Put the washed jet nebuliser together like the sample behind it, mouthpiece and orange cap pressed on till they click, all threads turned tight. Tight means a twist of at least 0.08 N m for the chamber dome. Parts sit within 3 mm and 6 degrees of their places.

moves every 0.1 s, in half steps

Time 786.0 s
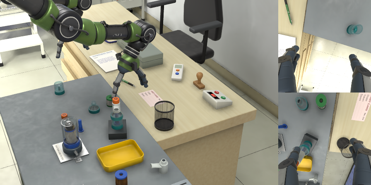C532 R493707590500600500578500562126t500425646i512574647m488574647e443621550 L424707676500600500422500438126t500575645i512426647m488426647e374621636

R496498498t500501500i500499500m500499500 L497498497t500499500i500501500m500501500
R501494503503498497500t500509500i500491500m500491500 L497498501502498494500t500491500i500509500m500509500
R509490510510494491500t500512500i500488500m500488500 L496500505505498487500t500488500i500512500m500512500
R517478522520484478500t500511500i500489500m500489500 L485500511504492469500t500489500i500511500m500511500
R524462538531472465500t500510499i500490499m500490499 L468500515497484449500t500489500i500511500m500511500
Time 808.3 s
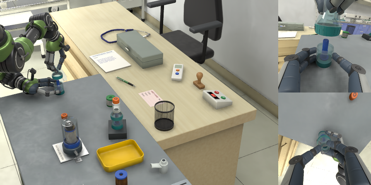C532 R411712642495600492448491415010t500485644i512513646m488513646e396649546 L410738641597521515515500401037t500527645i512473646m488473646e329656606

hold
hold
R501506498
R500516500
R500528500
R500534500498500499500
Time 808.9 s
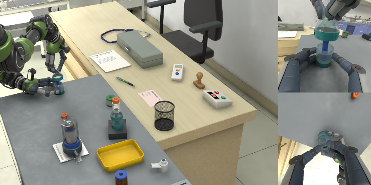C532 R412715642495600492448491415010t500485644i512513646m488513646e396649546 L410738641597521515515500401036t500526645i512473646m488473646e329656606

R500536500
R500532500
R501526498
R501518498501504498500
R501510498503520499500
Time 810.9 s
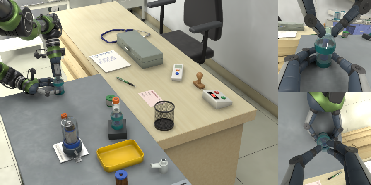C532 R411721642498600510478490597010t500485644i512513646m488512646e399630574 L410738642597521515515500401036t500526644i512472647m488472647e329655607

R497502497499632502500
R497502497499632502500
R499500497502632501500
R498500499502630501500
R498500499502630501500
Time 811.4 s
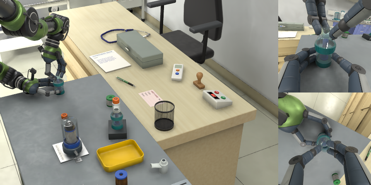C532 R411721642507600507562490578010t500485644i512513646m488512646e403629574 L410738642597521515515500401036t500526644i512472647m488472647e329656607

R498500499502630501500
R498500499502632501500
R498500499502632501500
R500500500504632502500
R500500500504632502500
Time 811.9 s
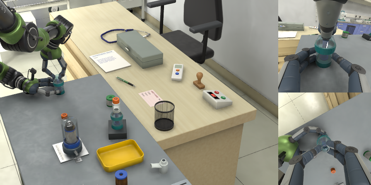C532 R411721642510599500599490509010t500485644i512513646m488512646e404638563 L410738642597521515515500401036t500526645i512472647m488473647e329656607

R500500500504632502500
R500500500502632501500
R502500501502632501500
R502500501502630501500
R502500501503630499500
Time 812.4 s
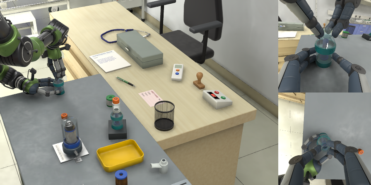C532 R411721642506599491562490422010t500485644i512513646m488512646e401646551 L410738641597521515515500401036t500526645i512473647m488473646e329655607

R502500501503626499500
R502500501503610499500
R502500501503586499500
R500500500503554499500
R500500500503528499500
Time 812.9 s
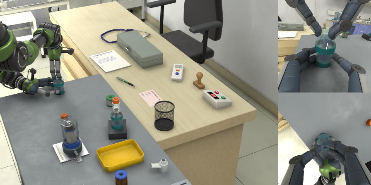C532 R411721642500600490505490401010t500485644i512513646m488513646e398648547 L410738641597521515515500401036t500526645i512473647m488473646e329655607

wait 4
Rt500510496i500490496m500491497
Rt500500499i500499500m500499500
Rt500499500i500501500m500501500
Rt500497500i500502500m500503500
Rt500497500i500503500m500503500
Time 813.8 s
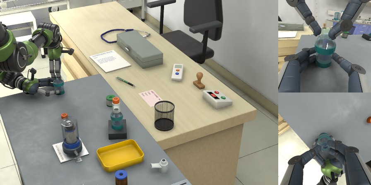C532 R411721643500600491500491400015t500483644i512515646m488515646e398648546 L410738641597521515515500401036t500526645i512473647m488473646e329655607

Rt500494500i500506500m500507500
Rt500496501i500507500m500508500
Rt500497501i500508500m500508500
R499498497t500498501i500503500m500503500
hold
